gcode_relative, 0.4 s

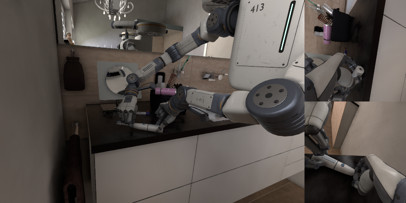R 335 -339 13, -7 12 -99, 59 80 5, 0, tips 15 37 105, 18 56 110, 6 45 62, -10 43 56, -22 41 51. L 235 -278 24, 46 -30 -83, 54 84 -1, 21, tips 18 -29 124, 23 -66 126, 6 -64 125, -10 -43 56, -22 -42 51. Camera 529 270 293, -41 -88 -25, -91 41 6

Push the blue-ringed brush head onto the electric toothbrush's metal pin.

T1 G91 G1 X12.8 Y-8.1 Z-0.4
T2 G91 G1 X-9.4 Y6.1 Z0.0 A0.0 B0.0 C0.0 S6.7
